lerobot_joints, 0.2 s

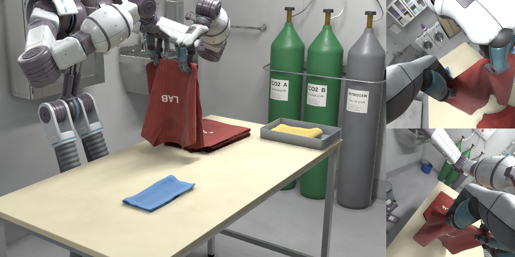R joints 83 46 -53 126 98 -80 -14, 490 -44 384, 0 -1 -100, 0 100 -1, 0, tips 21 44 154, 28 64 155, 6 65 155. L joints 82 27 -51 102 88 -86 -23, 631 -45 368, 0 0 -100, 1 100 0, 3, tips 21 -42 155, 32 -64 155, 5 -66 156. Torso joints 526. Base. Camera 1875 -1728 764, -56 78 -29, 81 58 0
{"right_j1.pos": 83.0, "right_j2.pos": 45.7, "right_j3.pos": -53.1, "right_j4.pos": 126.1, "right_j5.pos": 97.5, "right_j6.pos": -79.8, "right_j7.pos": -13.6, "right_grip.pos": 0, "right_thumb_x.pos": 21.0, "right_thumb_y.pos": 44.3, "right_thumb_z.pos": 154.0, "right_index_x.pos": 28.4, "right_index_y.pos": 64.4, "right_index_z.pos": 155.4, "right_middle_x.pos": 5.9, "right_middle_y.pos": 65.2, "right_middle_z.pos": 155.2, "left_j1.pos": 82.0, "left_j2.pos": 26.8, "left_j3.pos": -51.2, "left_j4.pos": 102.3, "left_j5.pos": 88.2, "left_j6.pos": -86.2, "left_j7.pos": -23.2, "left_grip.pos": 3, "left_thumb_x.pos": 21.5, "left_thumb_y.pos": -41.6, "left_thumb_z.pos": 154.7, "left_index_x.pos": 31.5, "left_index_y.pos": -64.4, "left_index_z.pos": 155.3, "left_middle_x.pos": 5.3, "left_middle_y.pos": -65.9, "left_middle_z.pos": 156.0, "t1.pos": 526.1, "forward.pos": 0.0, "left.pos": 0.0, "turn_left.pos": 0.0}

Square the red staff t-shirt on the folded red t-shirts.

{"right_j1.pos": 83.0, "right_j2.pos": 45.8, "right_j3.pos": -53.1, "right_j4.pos": 126.2, "right_j5.pos": 97.5, "right_j6.pos": -79.8, "right_j7.pos": -13.6, "right_grip.pos": 0, "right_thumb_x.pos": 23.6, "right_thumb_y.pos": 64.2, "right_thumb_z.pos": 147.2, "right_index_x.pos": 28.9, "right_index_y.pos": 49.4, "right_index_z.pos": 149.3, "right_middle_x.pos": 6.4, "right_middle_y.pos": 58.7, "right_middle_z.pos": 152.1, "left_j1.pos": 82.1, "left_j2.pos": 26.7, "left_j3.pos": -51.2, "left_j4.pos": 102.3, "left_j5.pos": 88.2, "left_j6.pos": -86.2, "left_j7.pos": -23.2, "left_grip.pos": 0, "left_thumb_x.pos": 22.9, "left_thumb_y.pos": -64.6, "left_thumb_z.pos": 147.6, "left_index_x.pos": 29.4, "left_index_y.pos": -50.0, "left_index_z.pos": 149.4, "left_middle_x.pos": 6.1, "left_middle_y.pos": -57.1, "left_middle_z.pos": 151.1, "t1.pos": 526.1, "forward.pos": 0.0, "left.pos": 0.0, "turn_left.pos": 0.0}
